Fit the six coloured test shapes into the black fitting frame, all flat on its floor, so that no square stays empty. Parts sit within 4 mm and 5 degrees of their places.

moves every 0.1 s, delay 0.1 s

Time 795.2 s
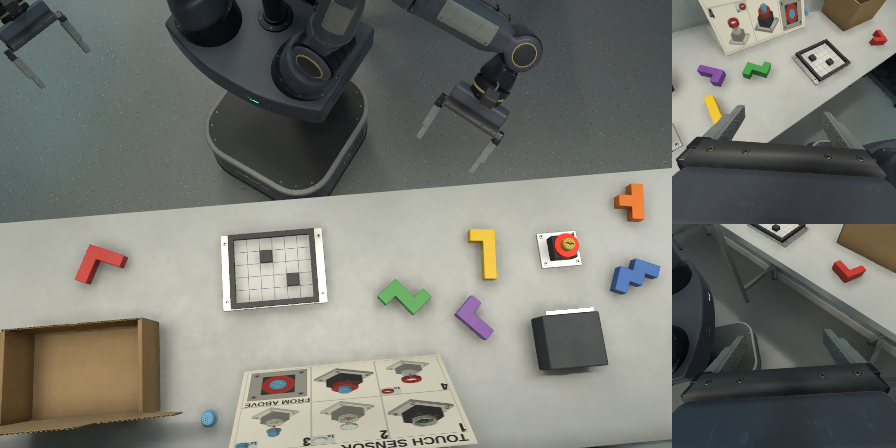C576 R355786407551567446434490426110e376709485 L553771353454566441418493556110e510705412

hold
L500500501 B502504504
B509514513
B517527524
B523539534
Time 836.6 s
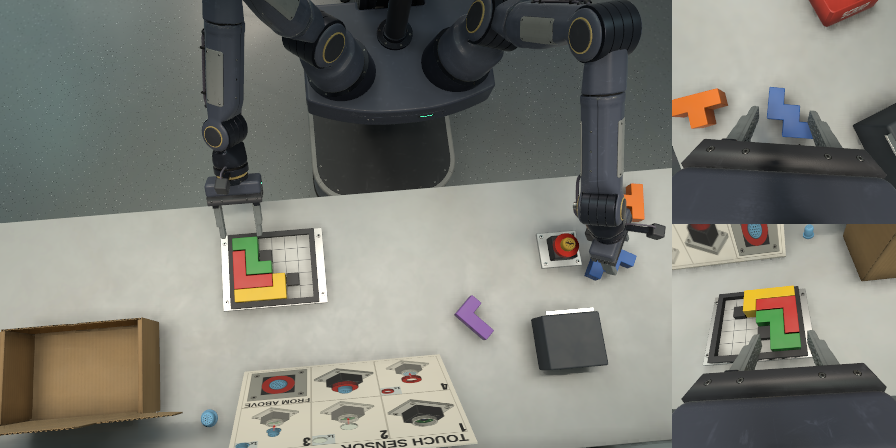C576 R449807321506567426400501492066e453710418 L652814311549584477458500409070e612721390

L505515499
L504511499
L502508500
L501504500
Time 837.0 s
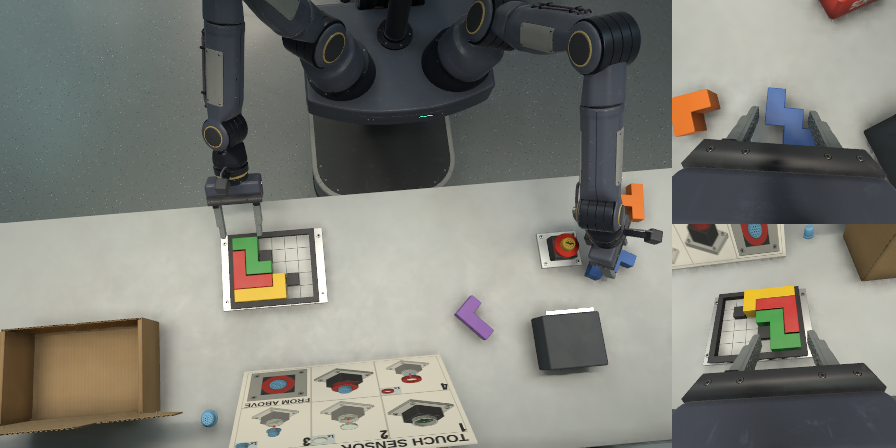C576 R449807321506567426400501492066e453710418 L654820310549584477458500409070e612724386

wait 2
L500499501500500500460
L500499501500500500460
L500499501500500500460
hold
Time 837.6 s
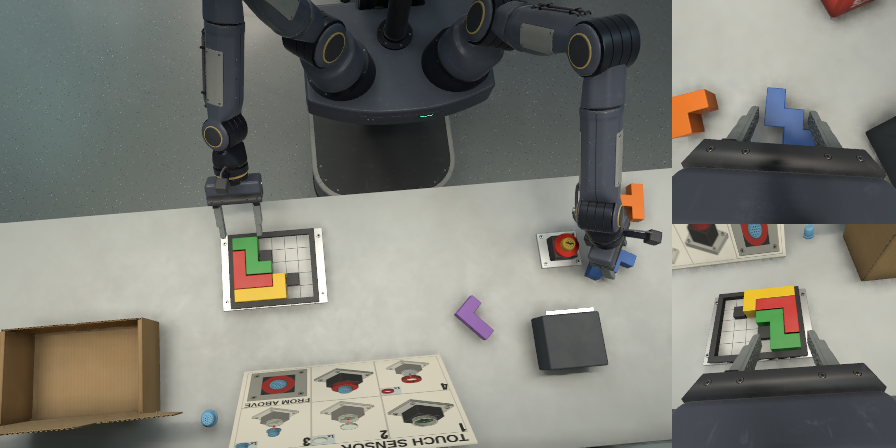C576 R449807321506567426400501492066e453710418 L654821310549584477458500409067e613724385

L500499501500500500460
L500499500500500500490
L500498500499500500490
L500494501499500500490
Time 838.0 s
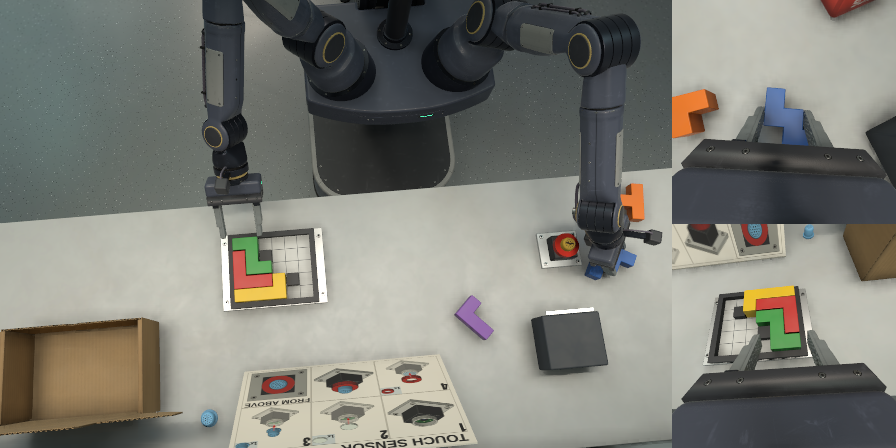C576 R449807321506567426400501492066e453710418 L654820310549584477458500409055e613724385

L500487502500500500500
L500479501
L500474500
L500475501
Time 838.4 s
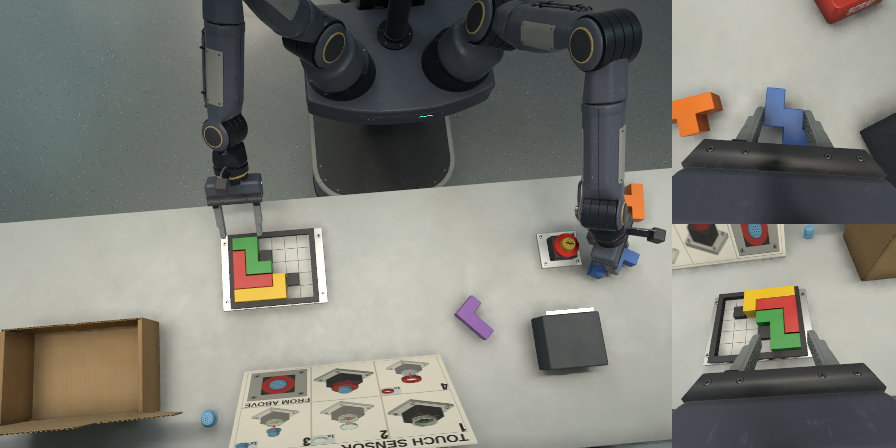C576 R449807321506567426400501492066e453710418 L654814310549584477458500409055e613722389

L500480501
L500490501
L500496500
hold
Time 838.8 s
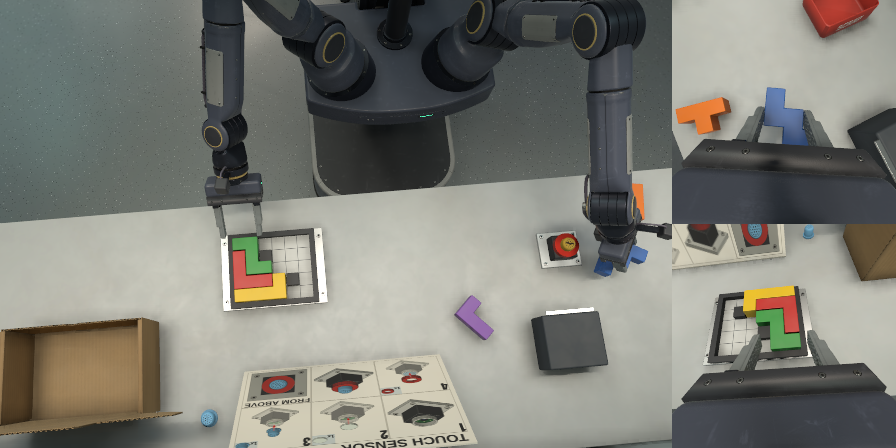C576 R449807321506567426400501492066e453710418 L654808310549584477458500409055e613720391

L500499501
R499499499 L499498501499501500500
R493500492 L495492498497503498500
R486501483 L488484495494506496500
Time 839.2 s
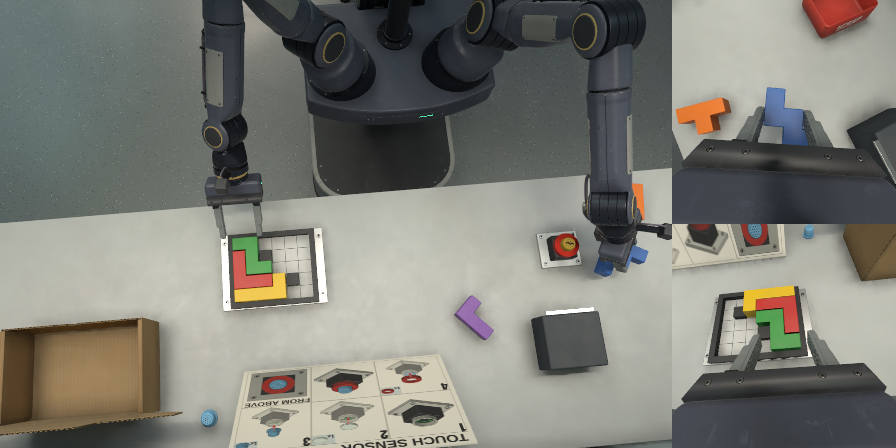C576 R449807320506567426400501492066e453711416 L653807310549584476457499410055e613719392

R478501472498500500500 L479475495491510495500
R473501465 L472469497489513494500e487482526
R473501466498500500500 L469468498489514494500
R478501471 L467469497489514494500
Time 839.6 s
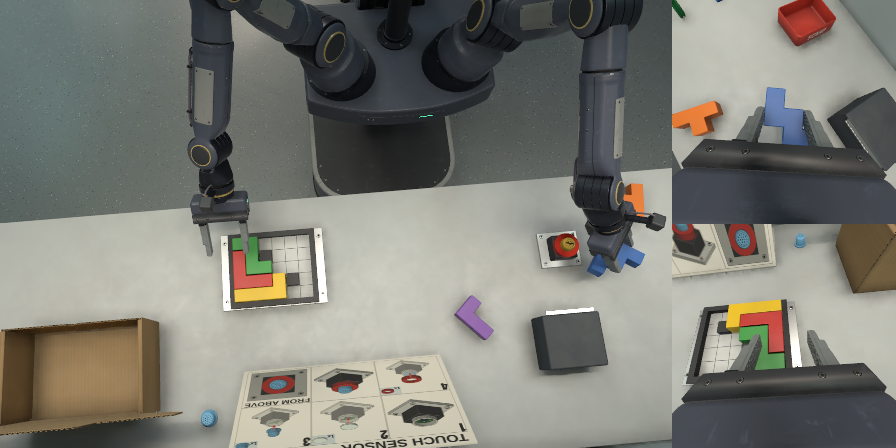C576 R440808308507566425400501492066e448716406 L644797308551575457443492418055e608713402

R483500478498500501500 L466468496489515495500
R488500485 L464469495489516495500
R494499493499500500500 L463472493490516496500
L462473490490517496500
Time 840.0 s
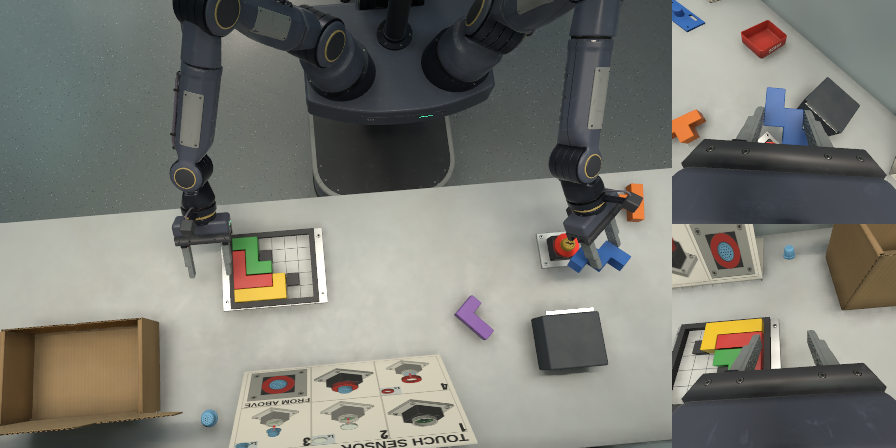C576 R433809300506565424400500491066e446719401 L631786306545564438428486432055e607709411

R500499500 L460473488490517497500
L459475487491517497500
R500499501 L457477485492518497500
L455479483492518497500
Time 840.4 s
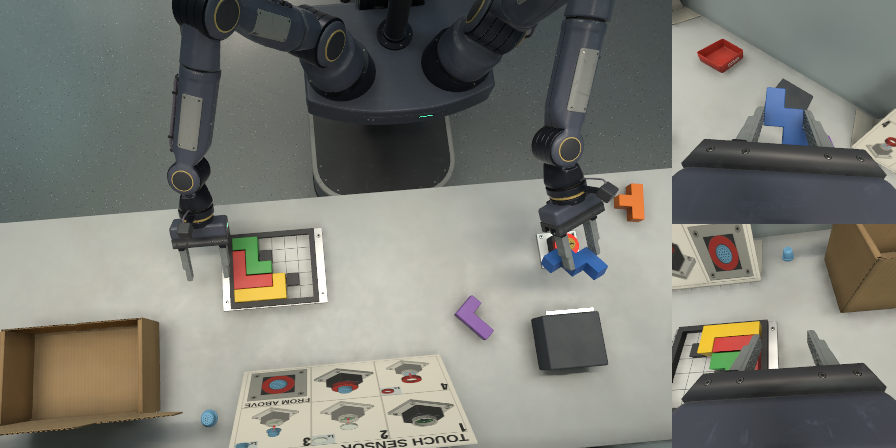C576 R433809299507565424400500491066e445719400 L612774300528551419411482457055e607707416

L453481483492518497500
L452483484493518497500
L450484486494519498500
L449485489495519498500
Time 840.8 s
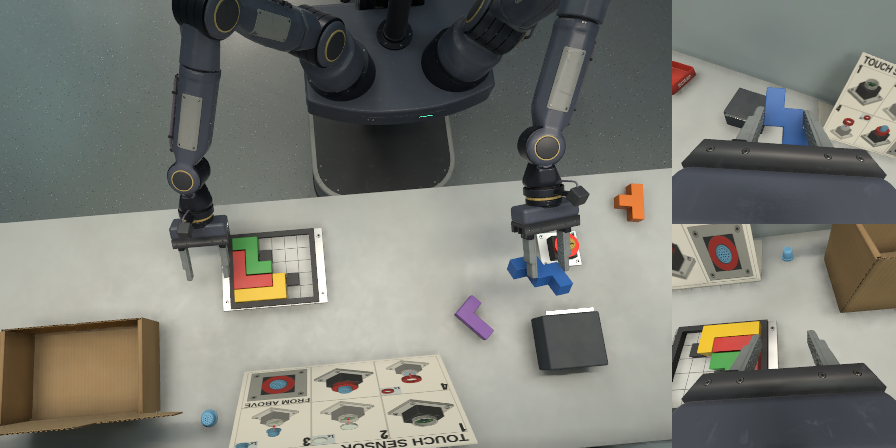C576 R433808299507565424400500491066e445719400 L592766293508542409403483484055e605707414

L448487493495520498500
L447489496495520497500
L448491500496519497500
L448493503497519497500
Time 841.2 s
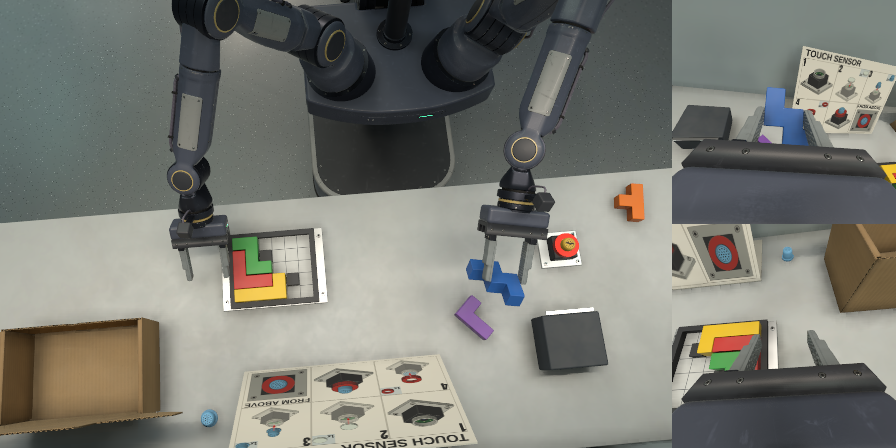C576 R433808299507565424400500491066e445719400 L569762289483536408402487513055e605709410

L448495506498519497500
L450498509499519497500
L451501513500519496500
L451502516500520496500
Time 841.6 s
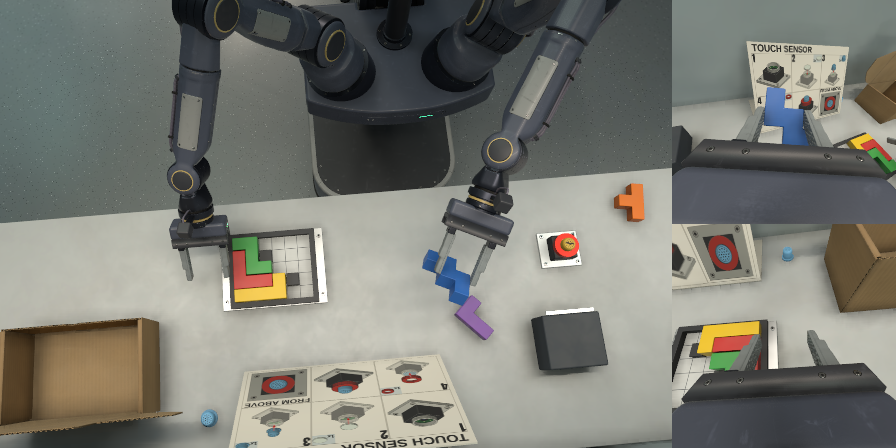C576 R433808299507565424400500491066e445719400 L547761292460536416409492540055e605710405

L452505519501520495500
L455507521501519495500
L457509524502518495500
L459512525502518494500e490503490
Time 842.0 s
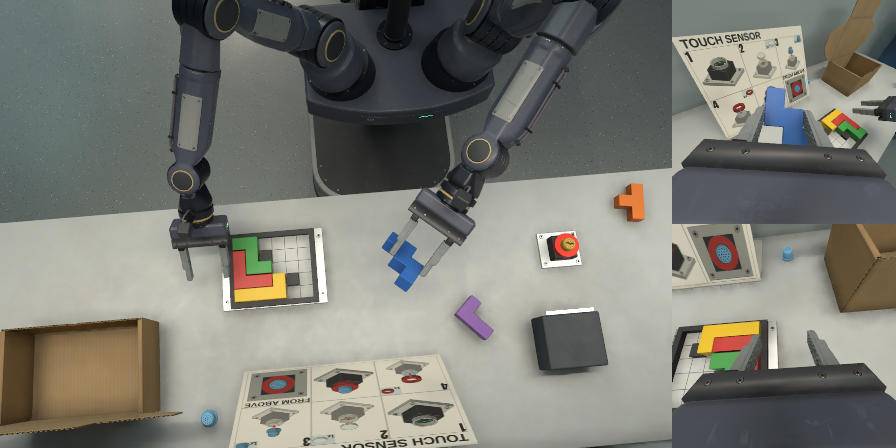C576 R432808299507565424400500491066e445719400 L527764300441541431423498564055e601711401

L462514525503518493500e488503489
L463517524503518492500
L464520520504518492500
L464523516504517491500
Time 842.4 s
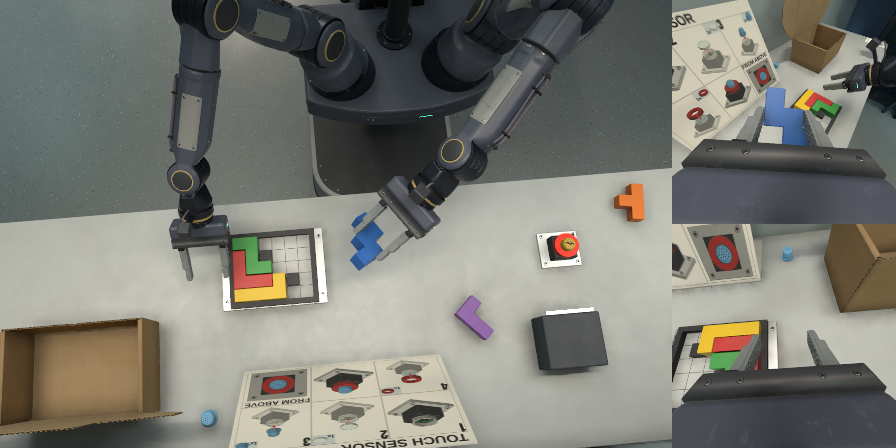C576 R433808299507564424400500491066e445719400 L510770310430550450443502582055e595713396

L466525511504516490500
L465528508504516490500
L466531503504515489500
L465534500504514488500
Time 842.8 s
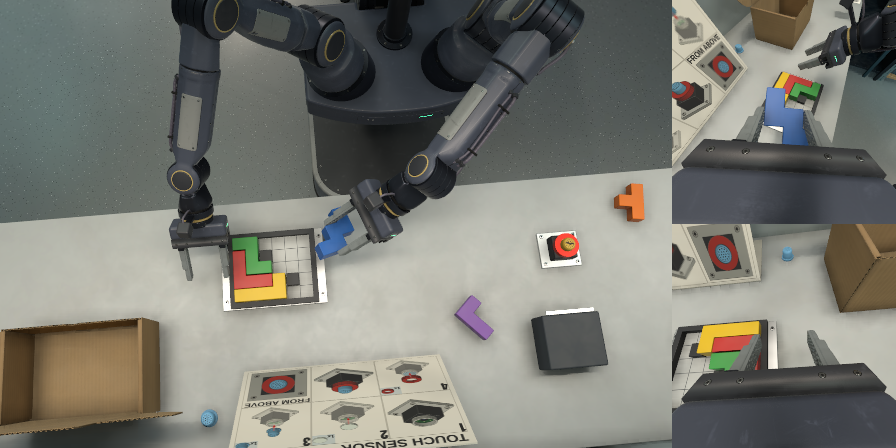C576 R432808299507564424400500491066e445719400 L497780313428562468462503592055e585717390

L465536497504514487500
L466538494504513487500
L471537493504511489500
L477532495503508491500
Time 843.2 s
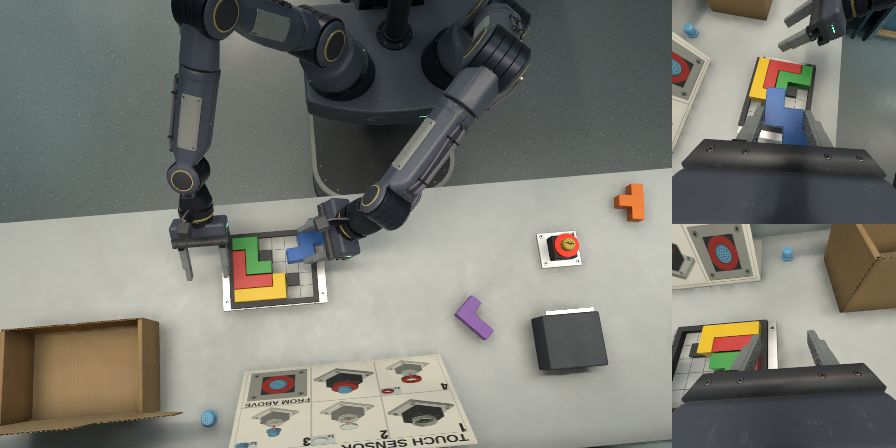C576 R432809299507565424400500491066e445719400 L482796312437576487482502598055e565729379

L485525498501505493500
L491518501500504495500
L496509501
hold
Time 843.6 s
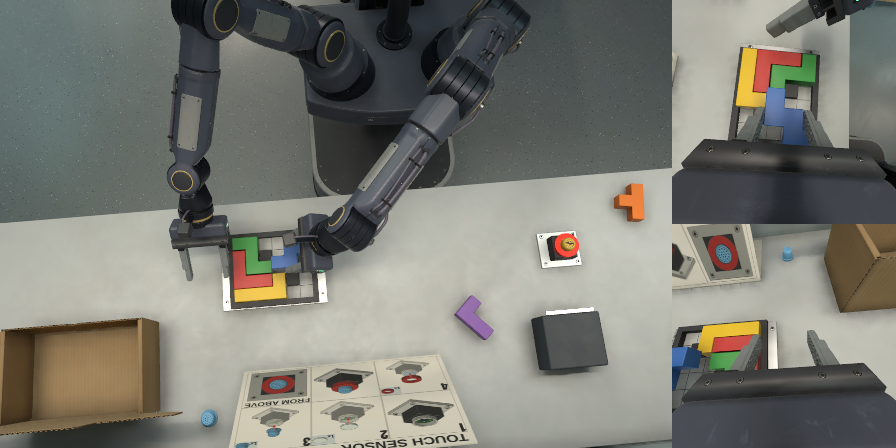C576 R432808299507565424400500491066e445719401 L474808311445583495492500600055e554742374

L502499501500500500500
hold
L501499501
hold
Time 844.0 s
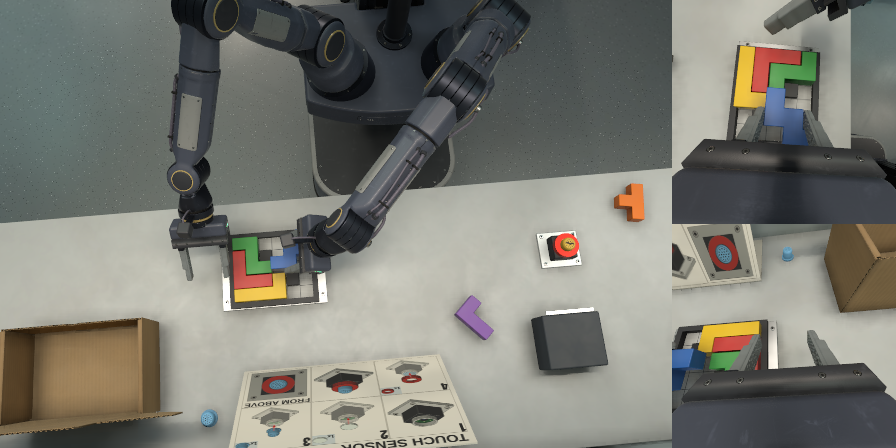C576 R432808299507565424400500491066e445719401 L474809310446584496492500600055e553743374

hold
hold
R502498501
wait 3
L501501501
L501504501
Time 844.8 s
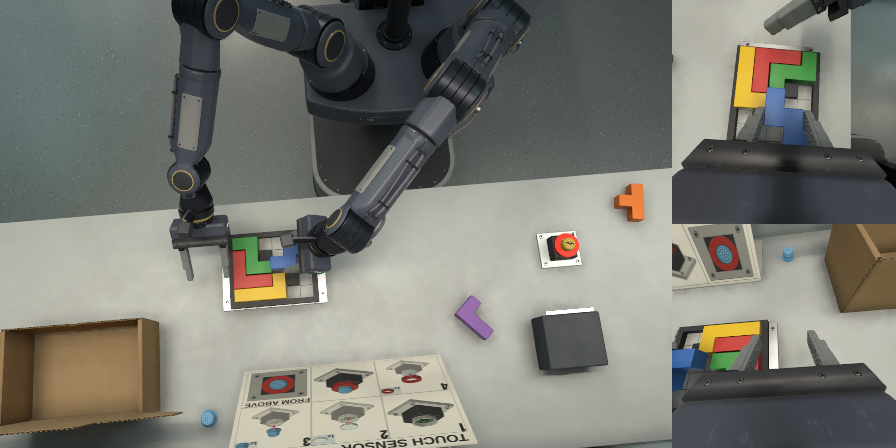C576 R433808299507565424400500491066e446719401 L474809310446584496492500600055e553743374

L501507501
L500509501
L500510501
L501510501
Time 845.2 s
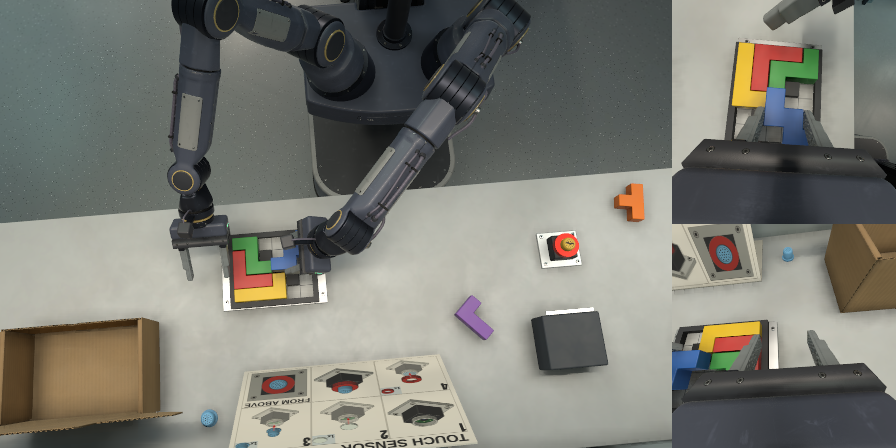C576 R433808299507565424400500491066e446719401 L474813310446584496492500600055e553744373

L501509501
L501507501
L501506501
L501505501
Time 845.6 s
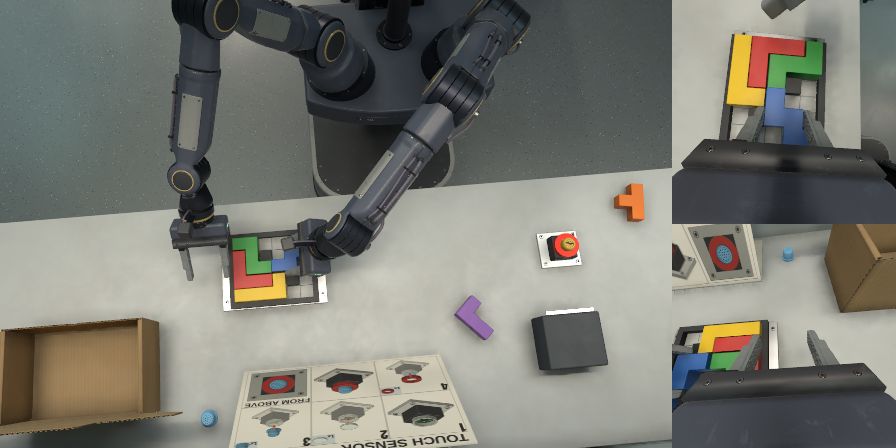C576 R433808299507565424400500491066e446719401 L474817310446584496492500600055e553745372

hold
hold
L501499501
hold
L501499501500500500514
L501499501500500500510
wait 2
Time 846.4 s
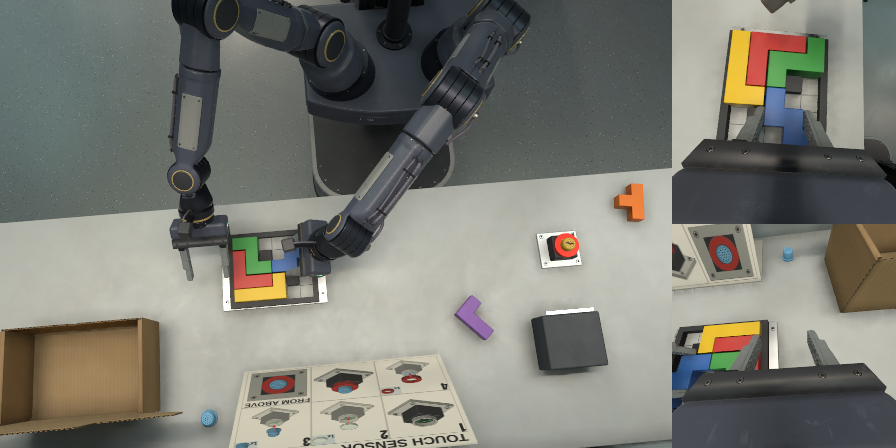C576 R433808299507565424400500491066e446719401 L474818310446584496492500600055e553746372

hold
hold
R501499499500501500478 L501497501
R502499491499504500500 L505487501
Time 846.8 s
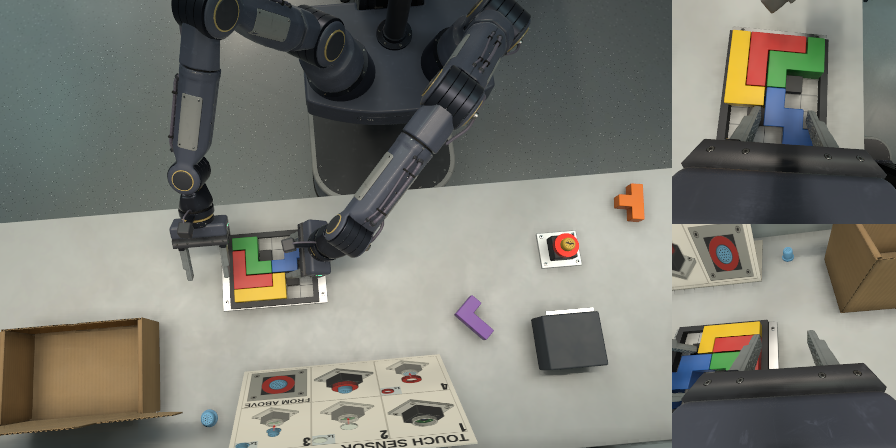C576 R433808299507565424400500492066e446719400 L474818310446584496492500600065e553746372

R504499480499508500500 L513477501500498500500
R508499469499513499500 L528473498500495501500
R512498462499516499500 L543475494500491502500
R517499463499518499500 L551481492499488503500
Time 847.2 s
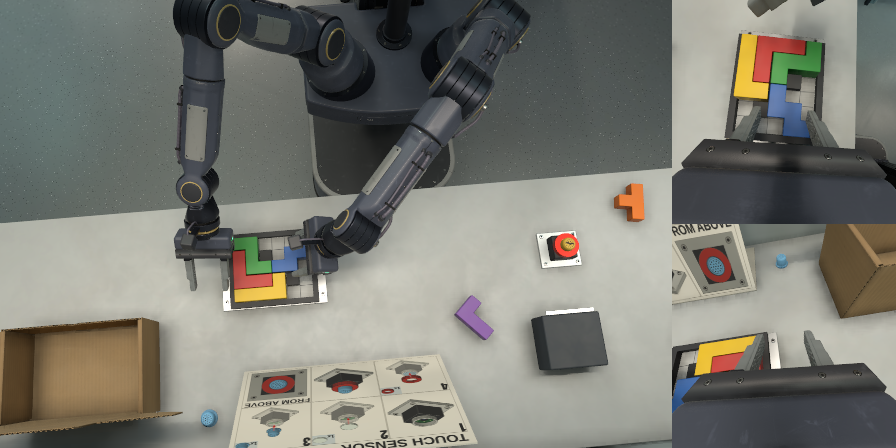C576 R435809289497564423400502505044e449721392 L481809309445583493487500599065e561736375

R522497465499519499500 L554485493499487503500
R527496470499519499500 L554490495499487503500
R535495473500519500500 L556491497499486503500
R540495481501519501500 L555494500499486503500
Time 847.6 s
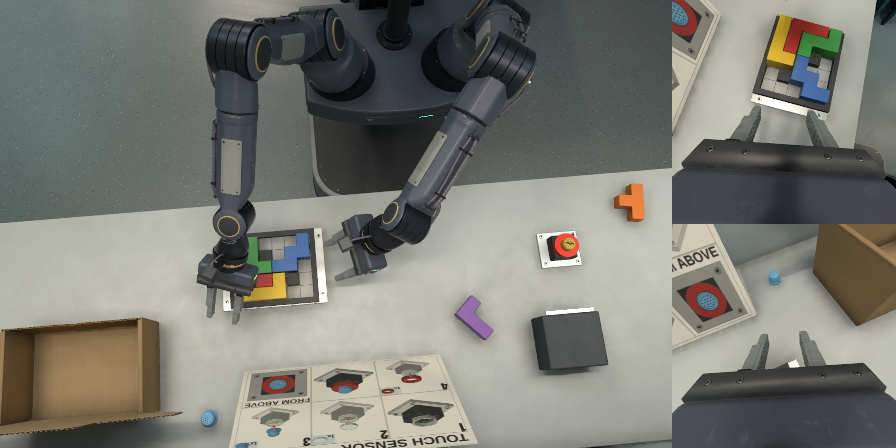C576 R443808275480563425404504529044e461722381 L501804306444581482471501596065e573727379

R547493486501518501500 L556495501499486503500
R551491493501517501500 L558496504499485502500
R552490499501516501500 L557496506499485502500
R552489505501514501500e538504489 L556496509498484503500
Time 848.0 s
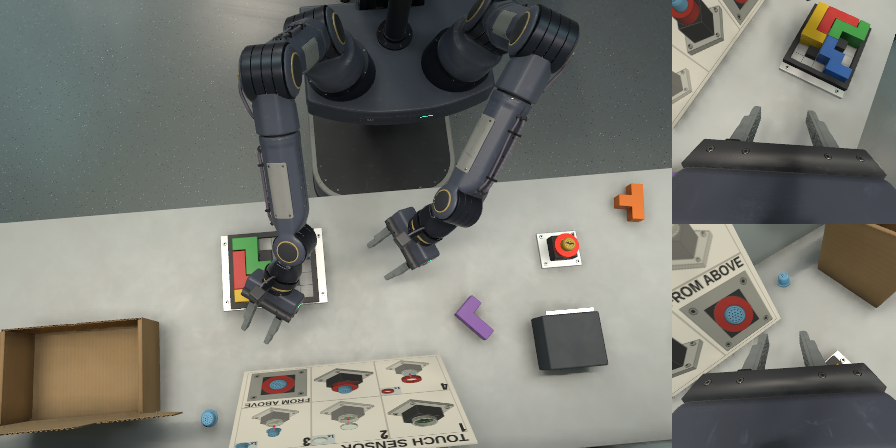C576 R461806269461564434415502553044e474725372 L525802306445578469451500587065e587719387

R550489509500513501500e537504492 L554498511498484503500
R545489511500511501500 L548499513498486502500
R538491511500508501500 L541499512499488502500
R528493510500506501500 L531498510499491501500
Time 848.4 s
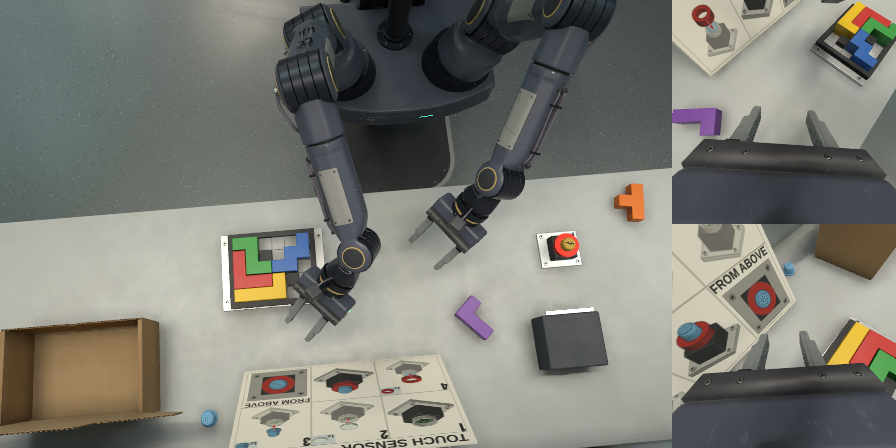C576 R485801272447564444428501569044e491726369 L550801311451574454431500573065e602712400

R520494508500504501500 L522499508499493500500
R510497505 L511499505499496500500
R503498502500501500500
hold
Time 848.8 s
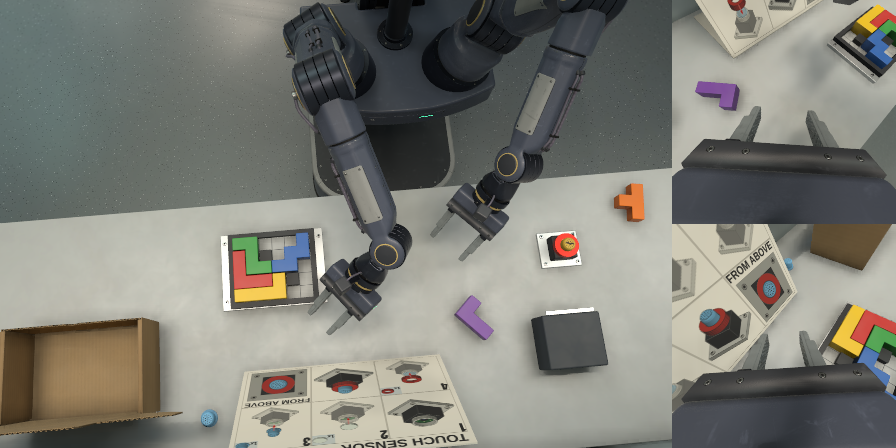C576 R492799275444563447431500572044e495726369 L558801314455573449425500566065e605711403

hold
hold
hold
R499500501
R498500501
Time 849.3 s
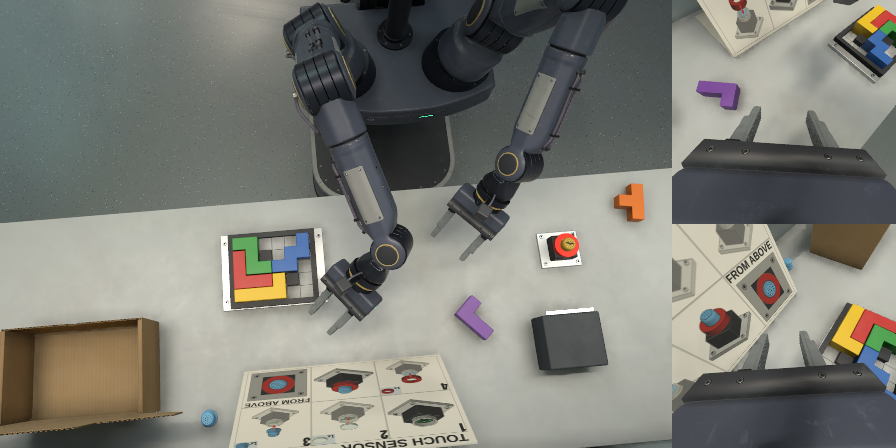C576 R492799275444564447431500573044e495727369 L558801314455573449425500566065e605711403

hold
hold
hold
B499503502
B496512509
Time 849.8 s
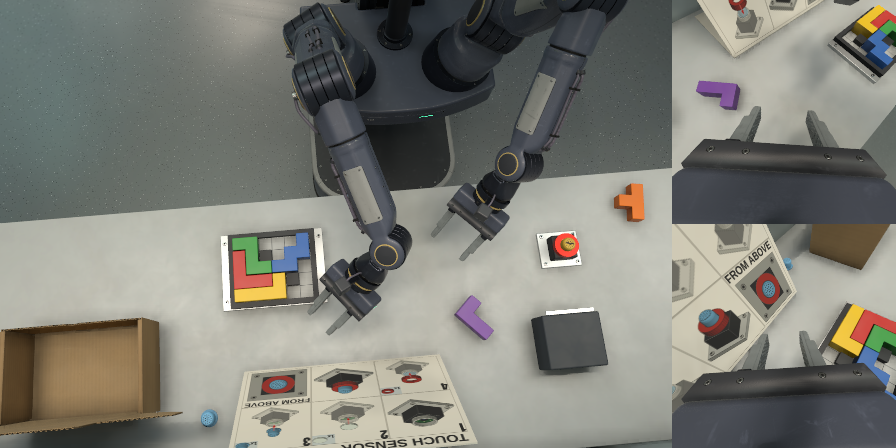C576 R491800275444564447431500573044e494727369 L558801314455573449425500566065e605711403

B491526519
B486539529
B483549536
L501499502 B480555540
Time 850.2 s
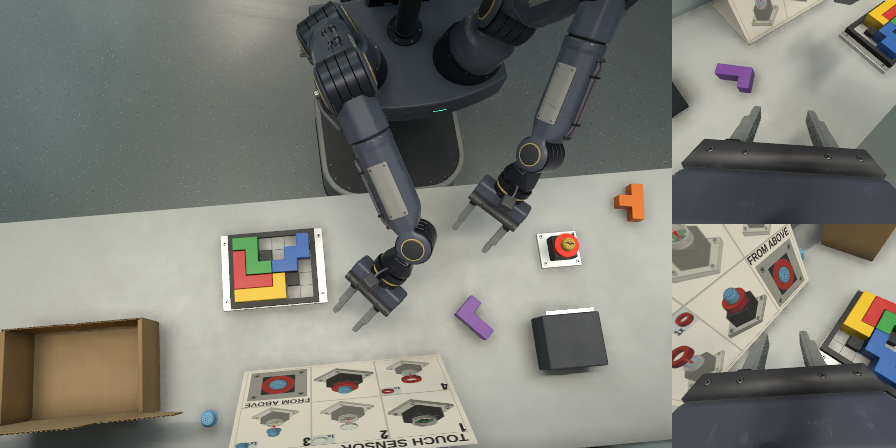C576 R509800277447564444428500569044e508726371 L573801319458573447422500562065e617711411

B479556541
B481552539
B484546534
B488535526
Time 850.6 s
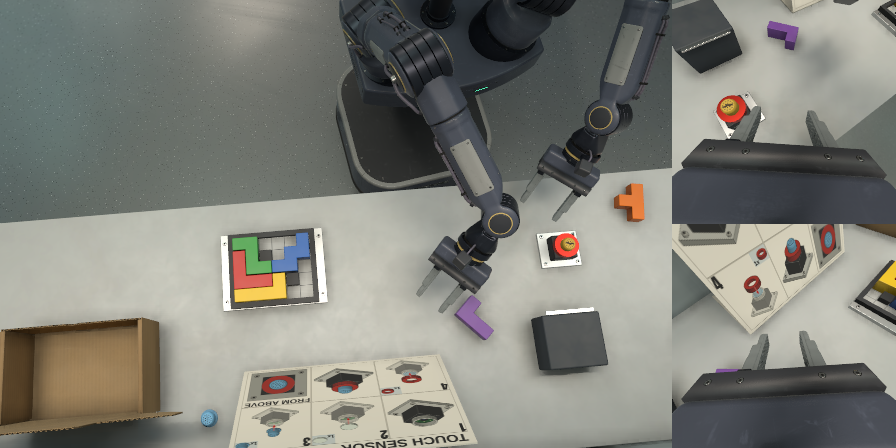C576 R556799287454563438419500559044e545727381 L614801338465573442415500552065e647711436

B492521516
hold
hold
hold
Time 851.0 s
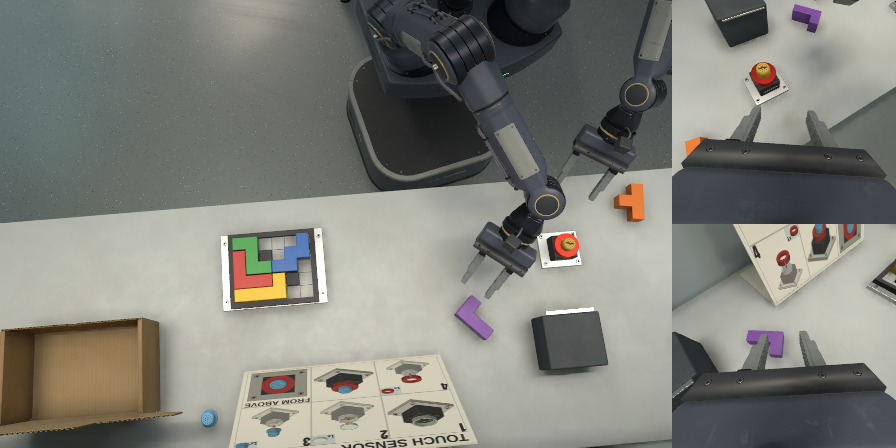C576 R570799291457563436417500556044e552727384 L626801344467573440413500549065e652711441

hold
hold
hold
hold
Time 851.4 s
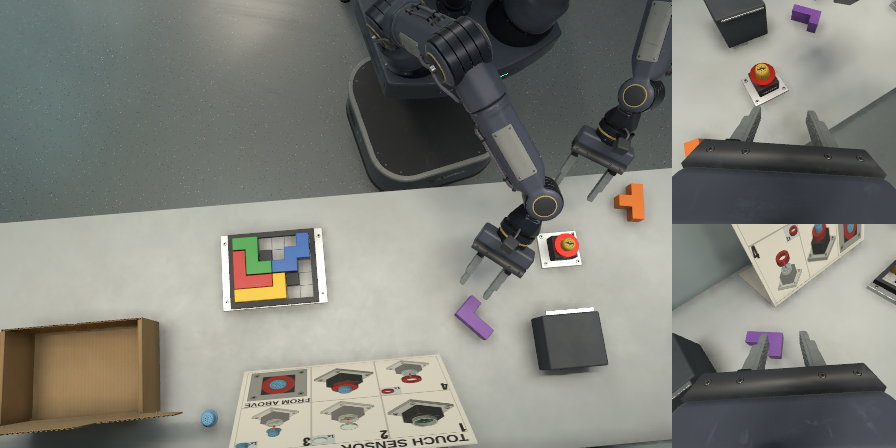C576 R570800291457564436417500556044e552727384 L626801344467573440413500548065e652711442

R502505500500502500500
R506511498500504500500
R509519496500506500500
R509523494500507500500
